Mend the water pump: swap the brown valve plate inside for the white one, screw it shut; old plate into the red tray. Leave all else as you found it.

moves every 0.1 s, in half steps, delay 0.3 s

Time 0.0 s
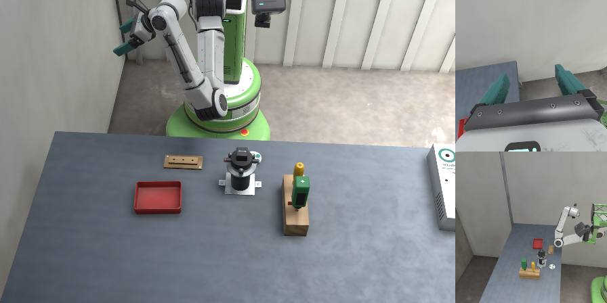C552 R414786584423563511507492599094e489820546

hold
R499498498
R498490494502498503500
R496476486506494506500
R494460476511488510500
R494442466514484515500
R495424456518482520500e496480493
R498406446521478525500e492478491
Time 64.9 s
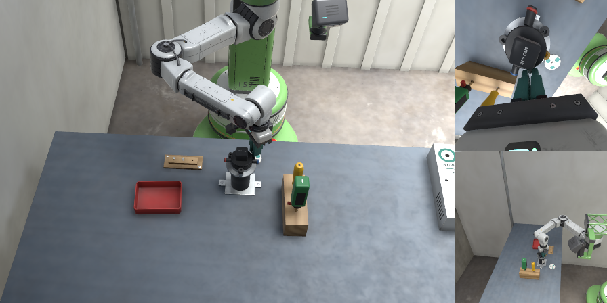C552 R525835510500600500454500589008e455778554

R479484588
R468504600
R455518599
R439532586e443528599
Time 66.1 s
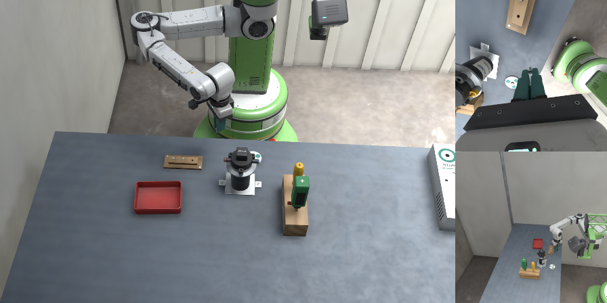C552 R494845540500600500454500589008e435784597

R449544455
R469536468
R487530484
R498518494
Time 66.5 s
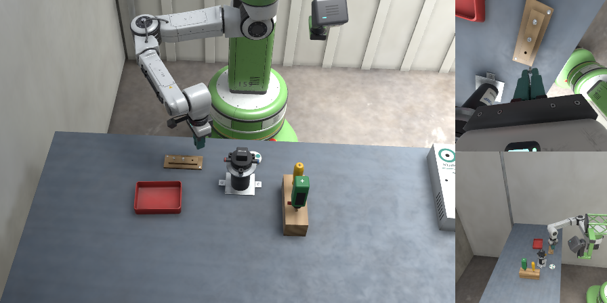C552 R478856530500600500454500589008e434790600

hold
hold
hold
hold
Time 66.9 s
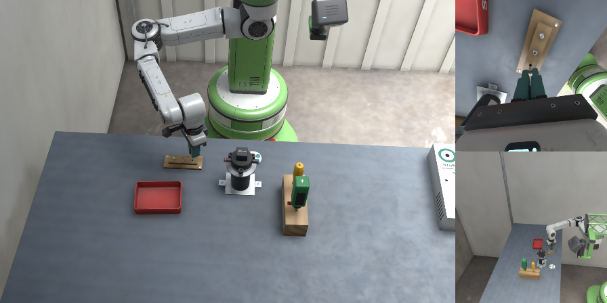C552 R475861527500600500454500589008e435793599

R498500501
R498506501
R500510500
R501510502
R501510502
R500510500
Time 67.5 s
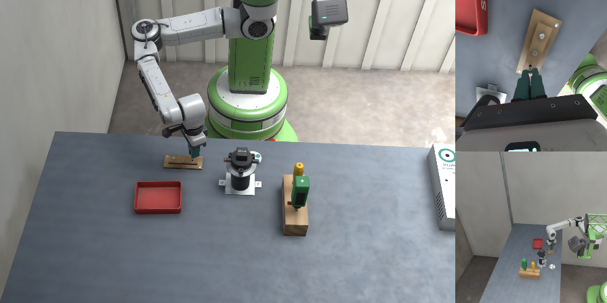C552 R475862527500600500454500589008e435793599

R500510500
R500510500
R500512500
R500512500
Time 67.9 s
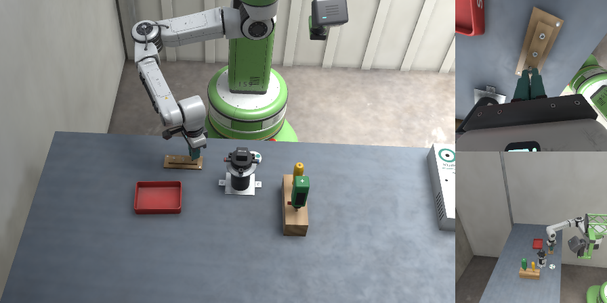C552 R475864527500600500454500589008e435795599

R500508500
hold
hold
R500500500500500500540
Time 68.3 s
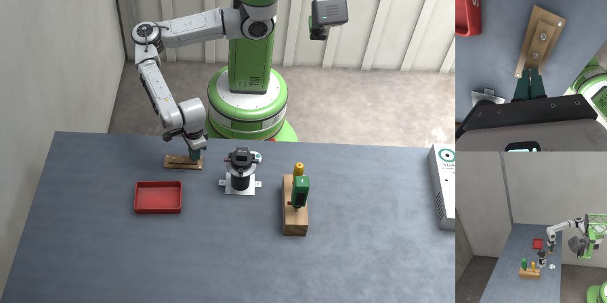C552 R475867527500600500454500589008e435796599

R500500500500500500540
R500500500500500500540
R500500500500500500540
R500498500500500500540
R500498500500500500540
hold
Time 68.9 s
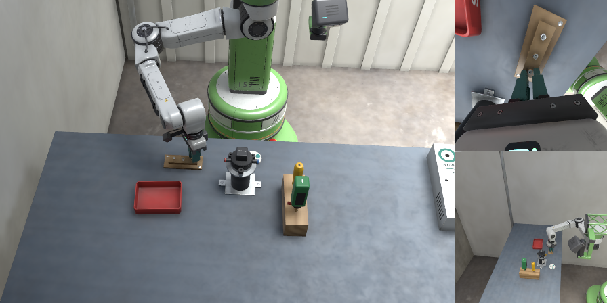C552 R475867527500600500454500589017e435796599

hold
hold
hold
R500496500
